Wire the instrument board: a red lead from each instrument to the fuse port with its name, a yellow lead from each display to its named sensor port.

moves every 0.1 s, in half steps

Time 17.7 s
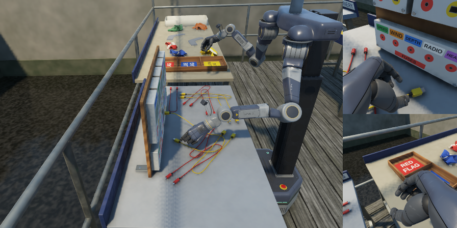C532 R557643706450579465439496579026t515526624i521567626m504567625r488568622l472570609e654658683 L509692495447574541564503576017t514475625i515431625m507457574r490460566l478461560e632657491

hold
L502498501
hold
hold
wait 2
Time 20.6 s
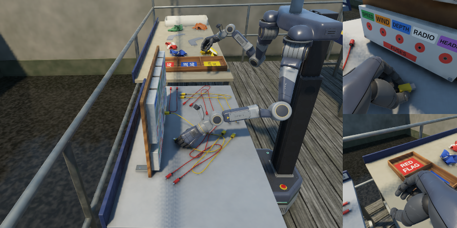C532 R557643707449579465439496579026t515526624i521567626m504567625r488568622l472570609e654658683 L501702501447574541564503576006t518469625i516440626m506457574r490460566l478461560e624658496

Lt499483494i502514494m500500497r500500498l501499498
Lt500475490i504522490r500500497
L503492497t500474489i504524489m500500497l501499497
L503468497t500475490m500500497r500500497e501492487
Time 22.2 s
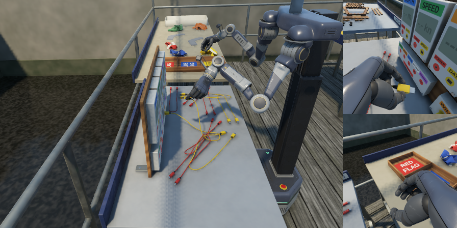C532 R557643707449579465439496579026t515526624i521567626m504567625r488568622l472570609e654658683 L515651531433575503508504600002t509465623i520441625m507455563r490458556l478458551e604654509

L455480539499478497500
L432506521500490500500t509477491
L430518507
L444516500
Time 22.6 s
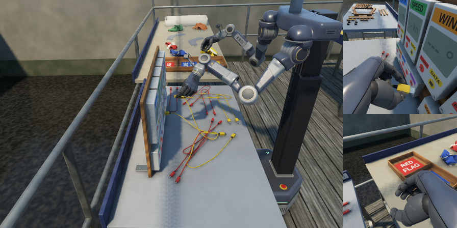C532 R557644707450579465439496579026t515526624i521567626m504567625r488568622l472570609e654658683 L501652535434575497501504600002t510465623i520441625m507455563r490457556l478458551e591646517

L466510498t510477491i500524489
L487504499
Lt510479493i500521491
Lt508486496i501514495m500500499
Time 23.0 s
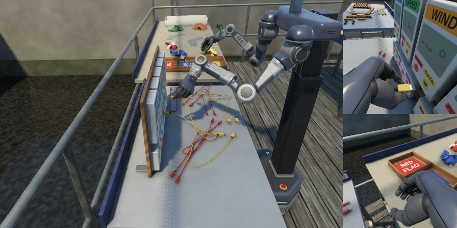C532 R557643707449579465439496579026t515526624i521567626m504567625r488568622l472570609e654658683 L498653535434575498501504600004t515467624i516441625m507455563r490457556l478458551e590645519

Lt504489497i501511497
Lt501488496
Lt500488496
L503500497i502512496e498494495
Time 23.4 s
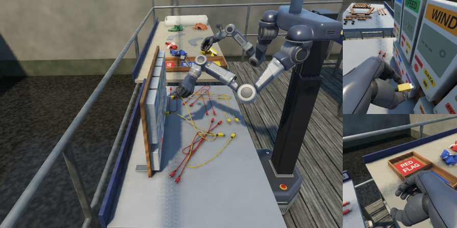C532 R557643707450579465439496579026t515526624i521567626m504567625r488568622l472570609e654658683 L498653535434575498501504600004t516466624i515439626m507455562r490457556l478458551e590645519

hold
Lt499489497m500500501
hold
hold
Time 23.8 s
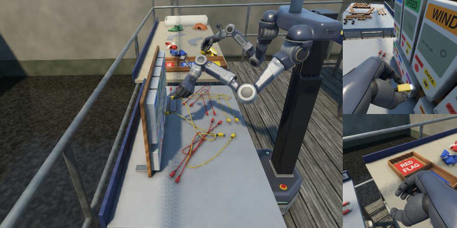C532 R557643707449579465439496579026t515526624i521567626m504567625r488568622l472570609e654658683 L498653535434575498501504600004t514467624i516440626m507455563r490457556l478458551e590644518

hold
hold
L490498498503494497500
L478496499509488493500
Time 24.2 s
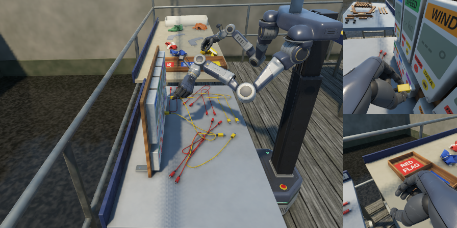C532 R557643707449579465439496579026t515526624i521567626m504567625r488568622l472570609e654658683 L496653535435576497498502600004t513467624i516440626m507455563r490457556l478458551e588643519

L476496501510488491500
L478498501509488493500
L482498501506492496500
L486496498t500488497
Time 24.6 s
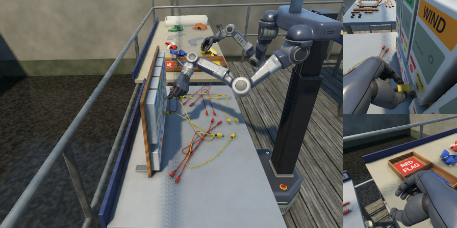C532 R557644707450579465439496579026t515526624i521567626m504567625r488568622l472570609e654658683 L492653535439579497491497600004t513467624i516440626m507455563r490457556l478458551e583637524

L488498497
L490498498
L494498499
hold
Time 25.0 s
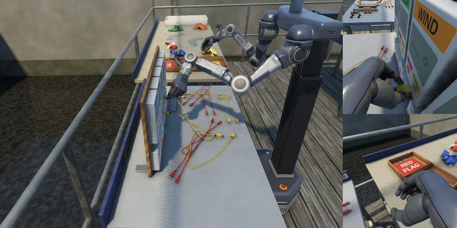C532 R557643707449579465439496579026t515526624i521567626m504567625r488568622l472570609e654658683 L490653535439579497491497600004t510466624i516440626m507455563r490457556l478458551e582636525

Lt504487496i503516494
Lt504484495i503518493
Lt505480493i504521491
L509500499t505478492i504523490
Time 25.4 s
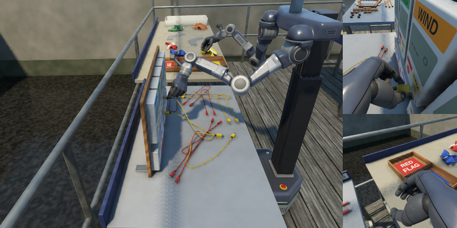C532 R557643707449579465439496579026t515526624i521567626m504567625r488568622l472570609e654658683 L490653535439579497491497600003t510466624i518441625m507455563r490457556l478458551e582636525

L519498497t506476490i503525488
L517498496t506479492i502521491
Lt506486496i502514495m500500499
Lt506490497i497510496
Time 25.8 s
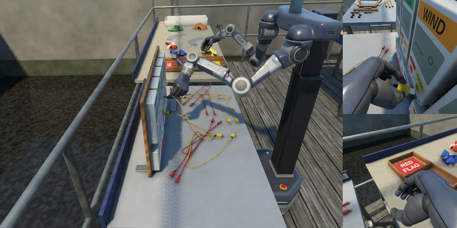C532 R557643707449579465439496579026t515526624i521567626m504567625r488568622l472570609e654658683 L492653535439579497491497600002t509465624i520441625m507455562r490457556l478458551e583637524

Lt507491498
hold
Lm500500501
Lt502488496
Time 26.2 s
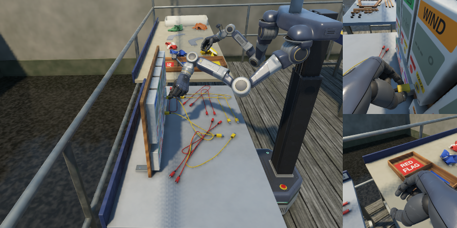C532 R557643707449579465439496579026t515526624i521567626m504567625r488568622l472570609e654658683 L492653535439579497491497600005t513467624i516440625m507455562r490457556l478458551e583637524

hold
L503498499503500499500
L501498498508502492500
L496500498509502489500
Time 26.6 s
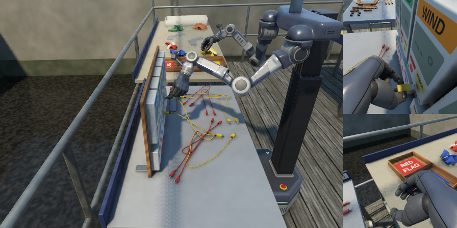C532 R557643707449579465439496579026t515526624i521567626m504567625r488568622l472570609e654658683 L492653535442581501492493599004t513467624i516440625m507455563r490457556l478458551e583637524

L487498499506500492500
L485498500
L492498499t501488497i502512496
hold
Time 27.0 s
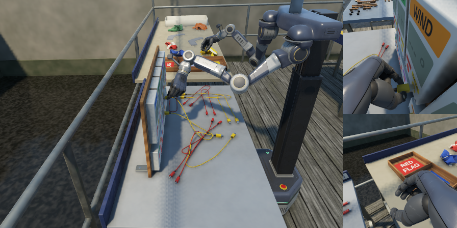C532 R557643707449579465439496579026t515526624i521567626m504567625r488568622l472570609e654658683 L489653535444583502491492599004t512467624i516440625m507455563r490457556l478458551e581634525

Lt502487496i503514495
Lt502486496i503515495
L500500500499500502500t502485495
L497500501500496504500t503478492i503523491
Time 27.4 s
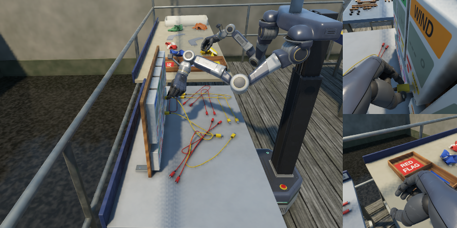C532 R557643707449579465439496579026t515526624i521567626m504567625r488568622l472570609e654658683 L489653535443582501491492599003t511466624i517440625m507455563r490457556l478458551e581634525

L494502504501494507500t504473489i504528487
L491500505t506470486i505532483
L489500506t507468484i506536480
L486500507t509465482i507539477
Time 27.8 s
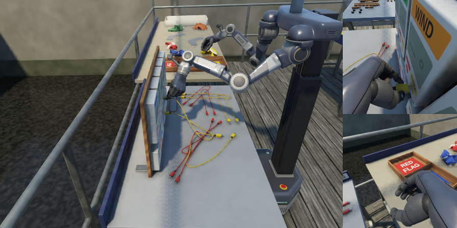C532 R558643706449579465439496579026t515526624i521567626m504567625r488568622l472570609e654658683 L488653535441581500488492599001t509463623i516439625m507455563r490457556l478458551e580633527

L486500507i508540476
L487498510
L485498509
L483500508
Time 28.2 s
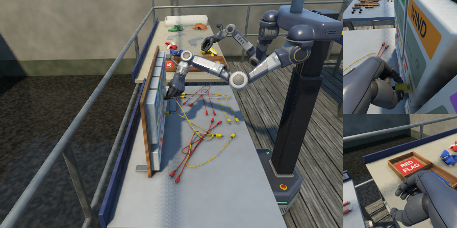C532 R558643706449579465439496579026t515526624i521567626m504567625r488568622l472570609e654658683 L487653535442581499488492599000t507462622i515438626m507455563r490457556l478458551e579632528

L481500509
L480500511t513468484i509542475
L480500511t513467482i508541477
L481502509500504504500
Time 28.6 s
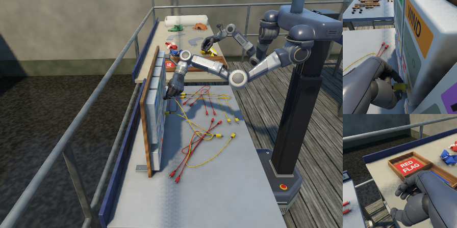C532 R558643706449579465439496579026t515526624i521567626m504567625r488568622l472570609e654658683 L486653536442581499487492599000t505459621i515436626m507455563r490457556l478458551e578630530

hold
hold
L495500502t513473487i507539480
L501500498t506487496i503519494
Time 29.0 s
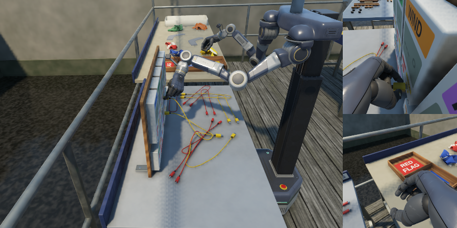C532 R558643707449579465439496579026t515526624i521567626m504567625r488568622l472570609e654658683 L486653536441581500488492599000t505459621i516436626m507455563r490457556l478458551e579631529

L501500498t499500500i499500500
L503500499499504502500t500501500i500498500
L514502497493510506500t500502500i499497500
L527504492486516512500t501503500i500497500e529540458
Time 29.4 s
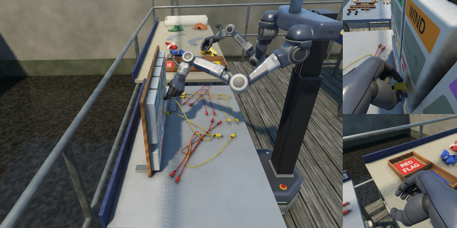C532 R557644707450579465439496579026t515526624i521567626m504567625r488568622l472570609e654658683 L487653536438579500494495600003t504461621i515432626m507455563r490457556l478458551e580634527

L538504488485518515500t504510501i500496499m500501504r500502502l500501501
L538502488485518515500t508513502i500498499m500501506r500502506l501502505
L522500494492512509500t510511503i500501500m500500506r500500505l501501504
L507500499t506505502i500502500m499500506r500500503l500501503
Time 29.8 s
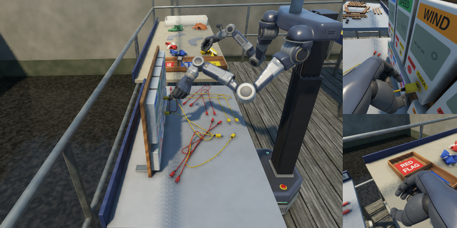C532 R558643706449579465439496579026t515526624i521567626m504567625r488568622l472570609e654658683 L493653534432573500504503600017t513475624i515430626m507456569r490459561l478460555e588643518

Lm499500505r500500502l501502503
Lm500501503
Lt501496500i500505500m500500502r500501505l501500504
L504500500
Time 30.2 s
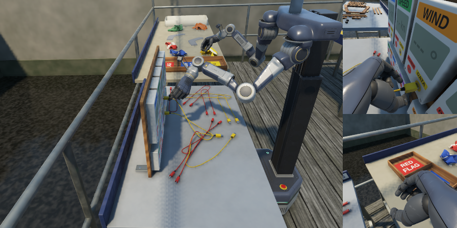C532 R557643707450579465439496579026t515526624i521567626m504567625r488568622l472570609e654658683 L493654534432573500504503600013t515473624i515434626m506457573r490460565l479462559e588643518

L504502500t501496500i500506500
L502504501t500497501i500506500m500500501
Lt500497501i500506500
Lt500496500i501506500
